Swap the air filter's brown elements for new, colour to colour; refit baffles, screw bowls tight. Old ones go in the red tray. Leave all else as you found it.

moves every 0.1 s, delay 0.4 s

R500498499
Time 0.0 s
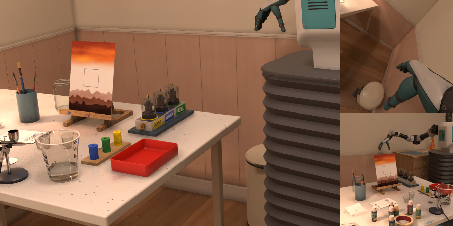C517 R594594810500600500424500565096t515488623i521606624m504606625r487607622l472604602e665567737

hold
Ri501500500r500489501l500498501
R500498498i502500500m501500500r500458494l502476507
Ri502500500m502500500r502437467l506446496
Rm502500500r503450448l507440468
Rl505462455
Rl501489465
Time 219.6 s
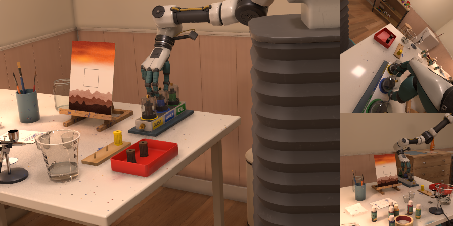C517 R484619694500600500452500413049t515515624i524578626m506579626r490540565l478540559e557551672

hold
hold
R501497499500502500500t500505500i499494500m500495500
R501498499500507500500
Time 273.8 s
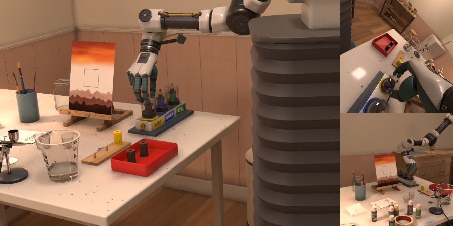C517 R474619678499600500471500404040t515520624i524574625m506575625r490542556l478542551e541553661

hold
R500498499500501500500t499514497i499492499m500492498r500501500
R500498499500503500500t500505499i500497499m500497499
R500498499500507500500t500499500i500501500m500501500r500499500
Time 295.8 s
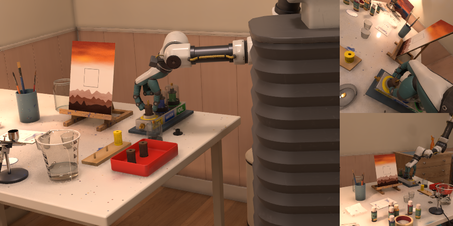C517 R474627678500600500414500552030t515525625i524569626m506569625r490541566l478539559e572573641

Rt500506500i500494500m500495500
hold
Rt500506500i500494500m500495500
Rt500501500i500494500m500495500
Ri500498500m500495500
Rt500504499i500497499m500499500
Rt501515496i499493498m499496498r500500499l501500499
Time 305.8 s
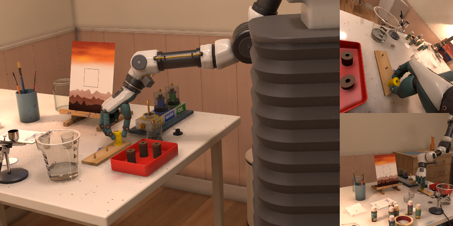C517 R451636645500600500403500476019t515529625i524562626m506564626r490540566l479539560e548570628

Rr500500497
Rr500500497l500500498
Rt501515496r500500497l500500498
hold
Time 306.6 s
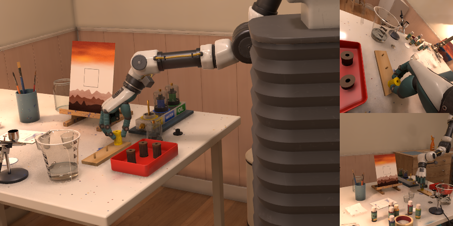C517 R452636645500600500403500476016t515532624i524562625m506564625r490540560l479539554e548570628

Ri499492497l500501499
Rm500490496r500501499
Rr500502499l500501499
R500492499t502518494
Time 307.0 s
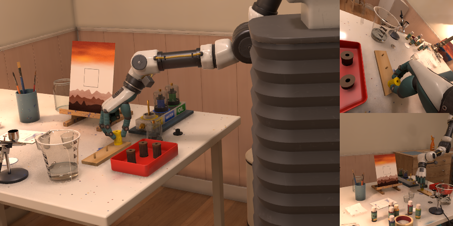C517 R452636645500600500403500476016t515532624i524562625m506564626r490541557l479540552e548570628

R500483499
R501474500500503500500
R503469502500507500500
R506466507500512500500
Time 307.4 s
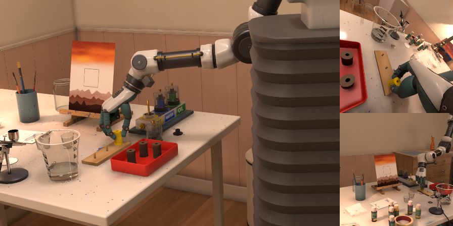C517 R452636645500600500403500476016t515532624i524561625m506564625r490542556l478542551e548570628

R511464515500515499500
R516464523500517500500t502519494i498492498
R520468529500518500500t502520493m500489495
R522473532500517500500i498491497
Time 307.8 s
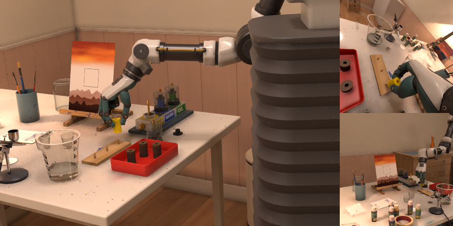C517 R453623647500600500401500486015t515532624i524561625m506564625r490543556l478542551e552572628

R522476534500517499500
R523480536500517499500
R523484537501518500500
R521491532501517500500
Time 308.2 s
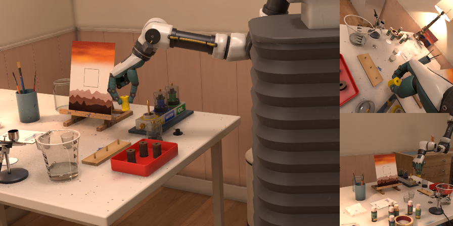C517 R461610658500600500401500511015t515532624i523562625m507564625r490543556l478542551e561573636

R518497526500517500500
R512505517500515500500
R505511507500510500500
R502511501500506499500
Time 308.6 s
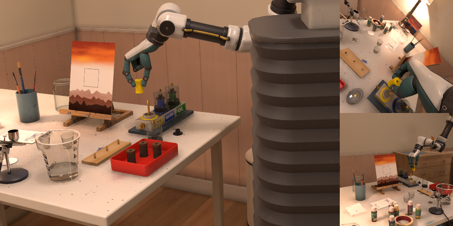C517 R470604672500600500406500534015t515532624i523561625m507564625r490543556l478542551e568571645

R500505499
hold
hold
hold
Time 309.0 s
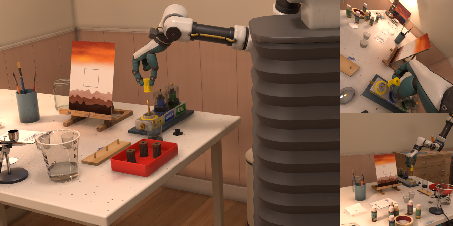C517 R475607678500600500414500550015t515532624i523561625m507564625r490543556l478542551e573570648

R500506499
R500513498
R500512498
R500508499
R500504499
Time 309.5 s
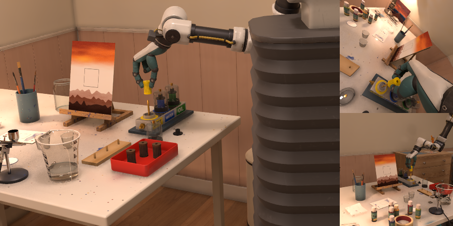C517 R475608678500600500414500552015t515532624i523561625m507564625r490543556l478542551e573571647

R500504499
R500504499
R500504499
hold
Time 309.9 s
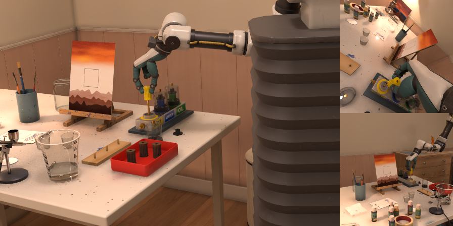C517 R474613678500600500414500551015t515532624i523561625m507564625r490543556l478542551e573572645

hold
hold
R501507499
R501514499
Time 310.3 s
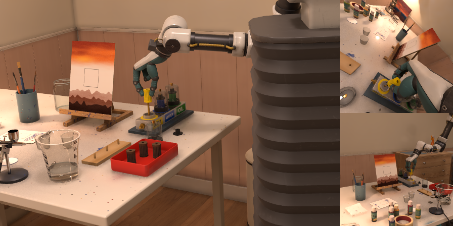C517 R474615678500600500414500551015t515532624i523561625m507564625r490543556l478542551e573572645

R501519499
R501520499
R501521500
R501520500
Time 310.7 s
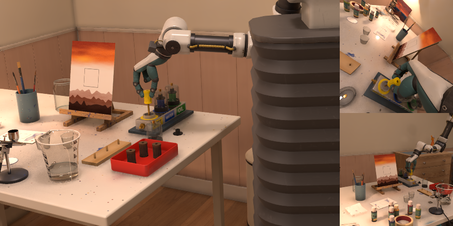C517 R474616678500600500414500551015t515532624i523561625m507563625r490543556l478542551e573572644

R501517500501500500500
R501514500
R501511499
R501509500
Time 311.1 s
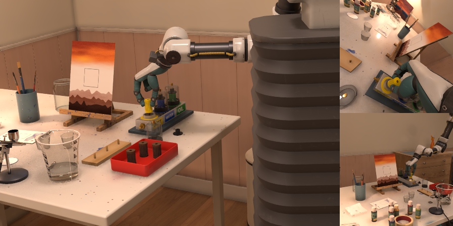C517 R474625678500600500414500551015t516532624i523561625m507563625r490543556l478542551e572573642

Rt501521493i499493498m499491497
hold
hold
R502505500t500511497i499497499m500496499
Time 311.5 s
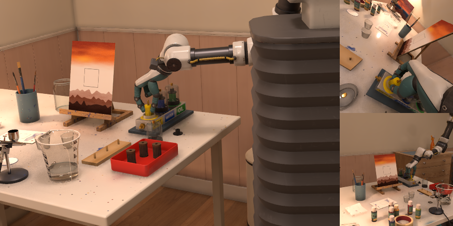C517 R474628678499600501414499551015t516531625i523560625m507562624r490543556l478542551e571573640

R502503500500499499500t500499500i499500500m501500500
R501501500t500498500i500502500m500502500
R501498500500501499500t500496500i500504500m500504500
R501490499t499494500i500506500m500506500r500499502l500499501
R501483499t498494499i500506500r500497503l501497503
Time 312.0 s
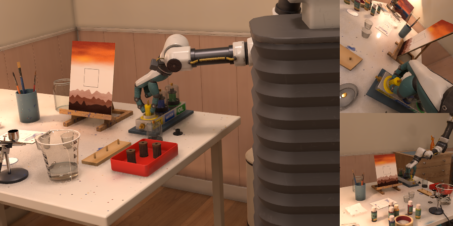C517 R474628678499600501414499551017t517531625i523561625m507563624r490543556l478542551e571573641

R501476499t499497500m500502501r500498506l500499504
R501472498r500499504l500499503
R506473495l501499505
R514478492r500500502
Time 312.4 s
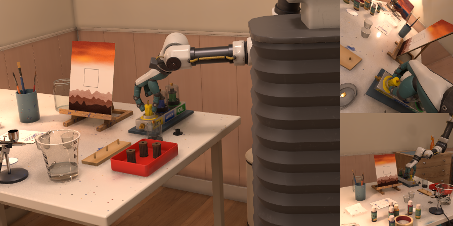C517 R474625678500600501414500552029t516525625i523568625m507569624r490541558l478541552e572573641

R525492487r500500502l501500504
R534506483r500500502l500500502
R537521481r500500502
R534531482r500500502
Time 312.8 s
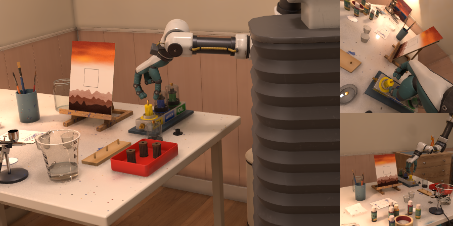C517 R476616677500600501414500552031t516524625i523569625m507569625r490540562l479539557e574572643

R526535486r500500502
R517532491
R508520495
hold
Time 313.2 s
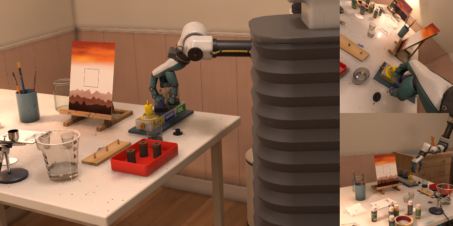C517 R490621670500600501414500552031t516524625i523570625m507569625r490540565l479539559e588573641

hold
hold
hold
hold
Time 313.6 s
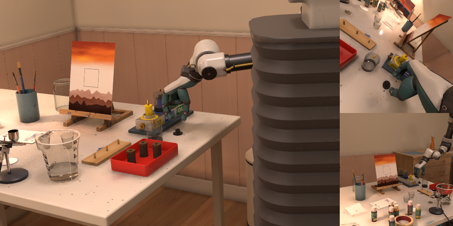C517 R496632666500600501414500551031t516524625i523570625m507569625r490540566l479539559e595574634

hold
R498499499
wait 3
R501501499t499504500i500497501m500496500
R501505498
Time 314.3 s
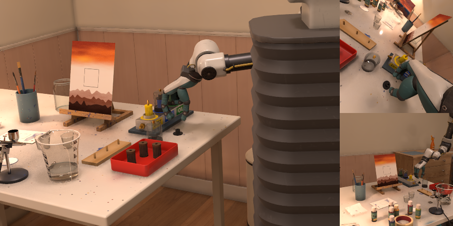C517 R496632666500600501414500551031t516524625i523570625m507569625r490540566l479539559e594574634

R501513498t500502500i501500500m500499500
R500520498t501508498i500497499m499497499r500500499l500500499
R500520499t500501500i500498500m499500500r499500500l501500500
R499516500i500498500r500500501
R499508499r500500501l500500501
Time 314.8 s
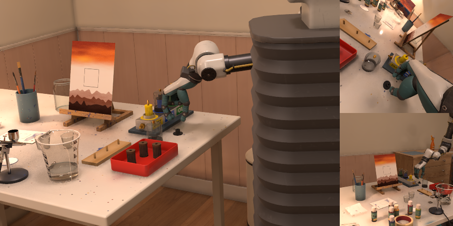C517 R496633666500600501414500551025t515527625i523568626m507566625r490540566l479539559e594574634

R500502499
hold
hold
Rt500506500i500495500m501495500
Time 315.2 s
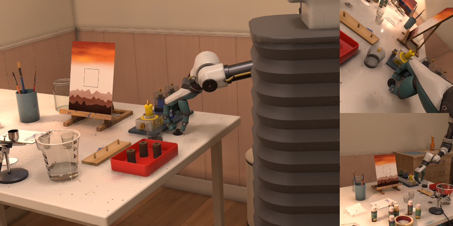C517 R496642666500600500414500552022t515529624i524565625m506566625r490540566l479539559e592575632

R500500500
Rt500506500i500495500m500495500
Rt500505500i500495500m500495500
Rt500503499i500499500m500499500
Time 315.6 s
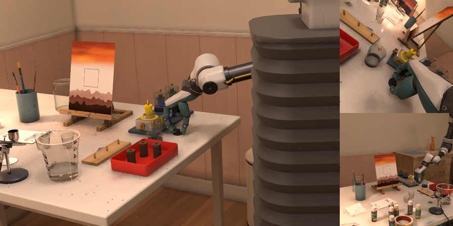C517 R496642666500600500414500552022t515528625i524565625m506566625r490540566l478539560e592575632

Rt501509497i499496498m500497498r500500498l500500498
Rt501513495i499494497m499495497r500500497l501500497
Rt501512496i499493498r500500497
Rr500500497l501501497
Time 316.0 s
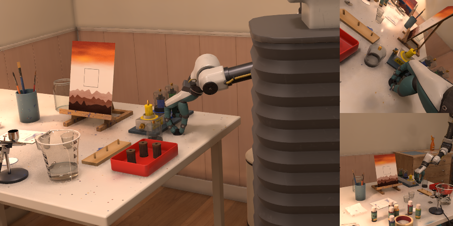C517 R496642666500600501414500551009t515535625i524559626m507559625r490540566l478539560e592575632

Ri498493498m500495498r500500497
R499497499t502511496i498493497r500500497l501501498
R499488499t502512496i498492497r500500497l500500498
R498478500l500500498
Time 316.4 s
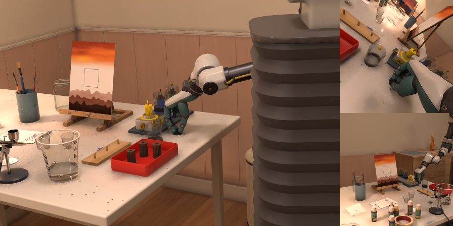C517 R496642666500600501414500552005t515538623i524558625m506558624r490540563l479539557e592575632

R494467502r500501497l500500498
R488460505
R480458509r500501498l500501498
R474460512
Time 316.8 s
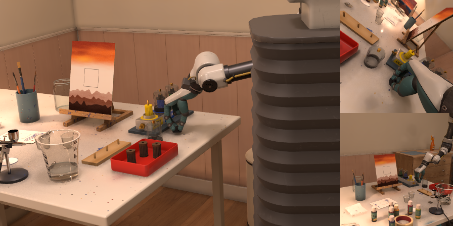C517 R496639666500600501414500551005t515538624i524558625m506557624r490540560l479540554e592575632

R470465514
R468469515r499501499l500501499
R470477514
R475487512
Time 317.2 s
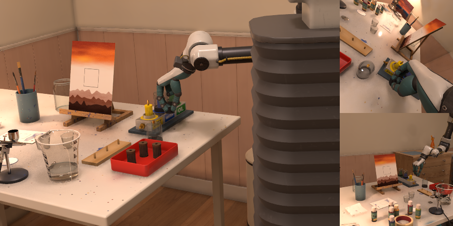C517 R490623669500600501414499552005t515538624i524558625m506557624r490541557l479541552e591574638

R485497507r500501499
R494505503500500500500
R498507500
R499505499
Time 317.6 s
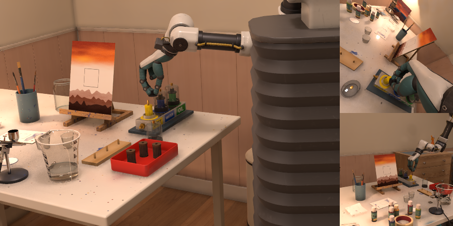C517 R476612677500600500414500551005t515538624i524558625m506557624r490542556l478542551e575572645

R500503499
hold
hold
hold
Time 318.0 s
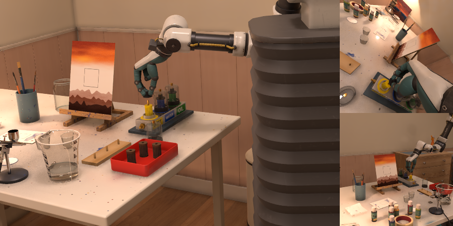C517 R475615678500600500414500551005t515538624i524558625m506557624r490543556l478542551e573572645

hold
hold
R501498499
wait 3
R500500499
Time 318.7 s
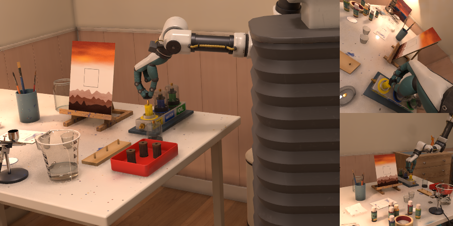C517 R475615678500600500414500551005t515538624i524558625m506557624r490543556l478542551e573572644

R500501498
R500502498
R500503498
R500503499
R500502499
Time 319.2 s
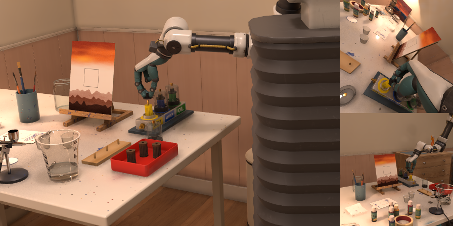C517 R475616678500600500414500551005t515538624i524558625m506557624r490543556l478542551e573572645

R500502499
R501502499
R501503499
R501505499
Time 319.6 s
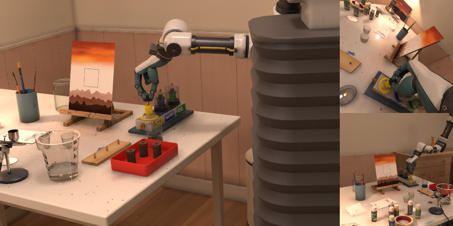C517 R475617678500600500414500551005t515538624i524558625m506557624r490543556l478542551e573572644

R501507499
R501508499
R501508499
R501508499
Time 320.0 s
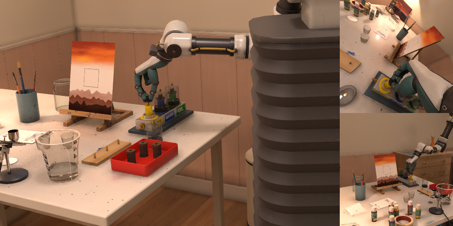C517 R475618678500600501414499551005t514538624i524558625m506557624r490543556l478542551e573572643

R501508499
R501508499
R501508499
R501508499
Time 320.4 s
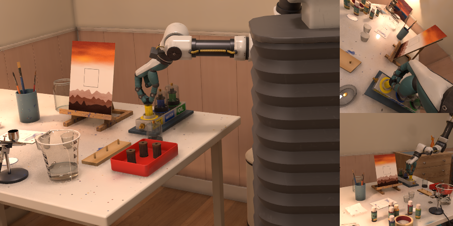C517 R475620678500600500414499551005t514538624i524558625m506557624r490543556l478542551e573573643

R501510499
R501512499
R499500500500500500500t503514495i499494498m500495498r500501500
hold
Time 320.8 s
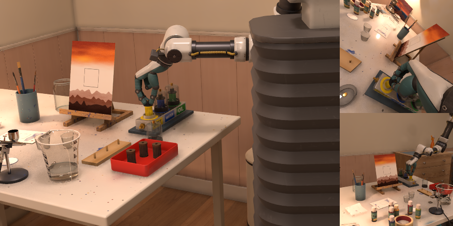C517 R475621678499600501414499551005t514538624i524558625m506557624r490543556l478542551e573573642

hold
R499500499
hold
hold
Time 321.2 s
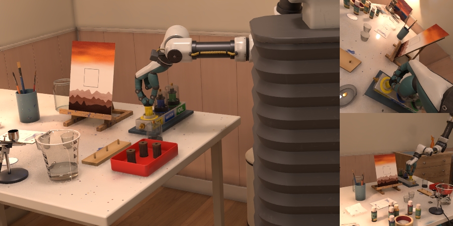C517 R475621678499600501414499551005t514537624i524557625m506557624r490543556l478542551e573573642

R499499499
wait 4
R499499499500499499500t501507498i499497499m500498499
R499499499499498499500t500499500i500499500m500499500
R499499499499500499500t500498500i500502500m500502500
R499498499500501500500t500496500i500505500m500504500
R500490499t501490500i501512500m500512500r500499502l500499501
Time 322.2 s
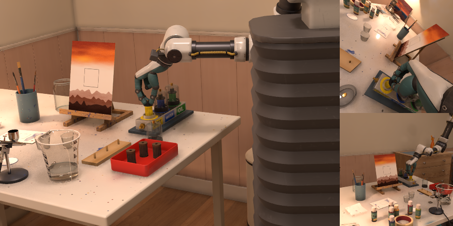C517 R475621678499600501414499551005t514537624i524557625m506557624r490543556l478542551e573573643

R500481499500498500500t501475500i500524501m500524501r500496504l501498505
R501481496500491500500i500522501m500522501r500499505l500499504
R502487492500484500500r500499503l501498504
R503493486500481500500t500495500r500501504l501499504
